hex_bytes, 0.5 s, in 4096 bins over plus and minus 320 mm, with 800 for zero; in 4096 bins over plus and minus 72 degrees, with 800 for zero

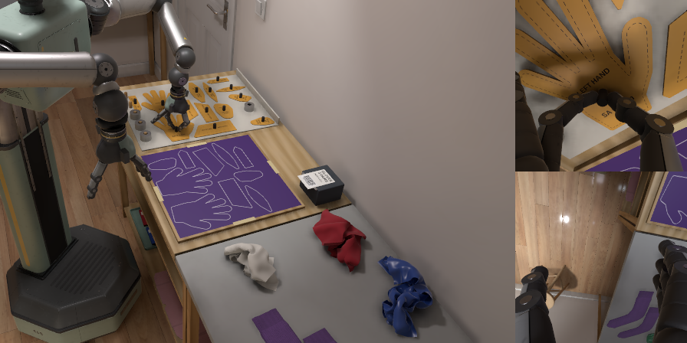R -276 857 963, -1 100 0, 75 0 66, 126, tips 0 -75 145, 23 74 147, 0 74 147, -23 74 147. L -221 1166 1671, -5 100 1, 93 5 -37, 8, tips 0 16 144, 23 -94 137, 0 -10 146, -23 -94 137. Base. Camera 1197, 6 63 77, 100 -10 0

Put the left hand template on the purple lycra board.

8028007FF8008008000008008008008008008008008008008008008007AC82D702800800832FFF800800800800834819800800800800834819800800800
